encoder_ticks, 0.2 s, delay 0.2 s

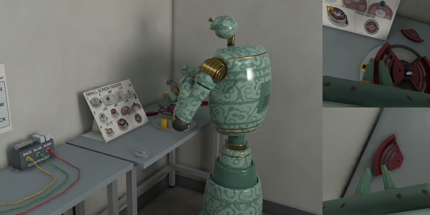R joints 71 40 -69 43 102 -124 8, 502 -500 58, -36 -26 -89, -59 81 0, 26. L joints 28 21 -51 136 50 -139 -73, 411 106 143, 65 0 -76, 1 -100 0, 12. Torso joints 338. Base. Camera -705 1923 784, 51 -81 -29, -84 -54 0
2851,2507,1259,2540,3213,639,2143,26,2367,2288,1466,3599,2617,470,1213,12,338,0,0,2048

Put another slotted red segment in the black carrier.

2851,2506,1259,2539,3212,639,2143,26,2366,2294,1459,3597,2607,483,1212,0,338,0,0,2048
